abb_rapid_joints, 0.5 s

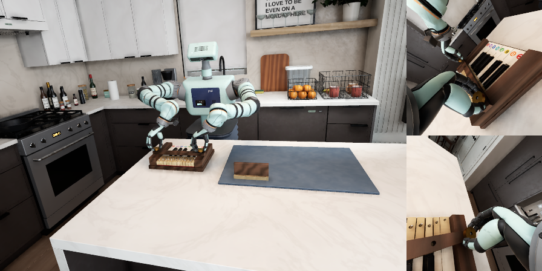R joints 98 33 -86 72 101 -112 145, 617 -116 998, 0 0 -100, 67 -75 0, 20, tips 13 22 104, 20 54 105, 6 55 105. L joints 79 36 -49 52 131 -95 -32, 612 112 998, 0 0 -100, -4 100 0, 20, tips 13 -22 104, 20 -55 105, 5 -55 105. Torso joints 260. Base. Camera 1672 481 1450, -90 -30 -33, -29 95 -8
T_ROB_R: MoveAbsJ [97.8,33.5,-86.0,72.4,100.5,-111.9,145.0], vmax, fine, tool0;
T_ROB_R: g_MoveTo 20.1;
T_ROB_R: Set_thumb [13.2,22.0,104.0];
T_ROB_R: Set_index [20.1,54.5,105.3];
T_ROB_R: Set_middle [5.6,55.0,105.3];
T_ROB_L: MoveAbsJ [79.3,35.9,-49.4,52.2,131.2,-94.8,-32.4], vmax, fine, tool0;
T_ROB_L: g_MoveTo 20.4;
T_ROB_L: Set_thumb [13.2,-22.3,104.0];
T_ROB_L: Set_index [19.9,-55.3,105.2];
T_ROB_L: Set_middle [4.5,-55.3,104.8];
Set_torso [260.4];
Set_base [0.0,0.0,0.0];

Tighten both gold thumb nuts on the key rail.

T_ROB_R: MoveAbsJ [93.0,42.2,-81.1,83.8,86.0,-94.1,115.4], vmax, fine, tool0;
T_ROB_R: g_MoveTo 24.4;
T_ROB_R: Set_thumb [13.4,19.4,104.3];
T_ROB_R: Set_index [20.1,57.1,105.5];
T_ROB_R: Set_middle [5.7,56.7,105.6];
T_ROB_L: MoveAbsJ [76.4,44.3,-54.6,71.4,113.0,-74.2,-3.4], vmax, fine, tool0;
T_ROB_L: g_MoveTo 24.8;
T_ROB_L: Set_thumb [13.3,-19.6,104.1];
T_ROB_L: Set_index [20.3,-58.0,105.7];
T_ROB_L: Set_middle [4.5,-58.0,105.1];
Set_torso [261.3];
Set_base [0.1,-0.2,0.0];
